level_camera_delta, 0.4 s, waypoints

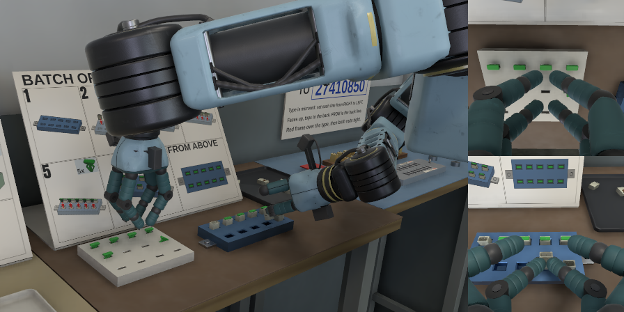R 95 327 879, -60 48 64, 73 0 68, 37, tips 19 -26 111, 19 27 111, -19 8 129, -19 -8 128. L -129 333 772, 0 100 0, 73 0 68, 6, tips 19 11 131, 19 -11 131, -19 -10 131, -19 10 131. Base. Camera 394, 2 27 96, 100 -8 0

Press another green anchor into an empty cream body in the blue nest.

R497507501498501497499t500500500i500499499m500497499r500503499 L501517499500500500501t500500500i500501499m500500500r500500500 B500500500
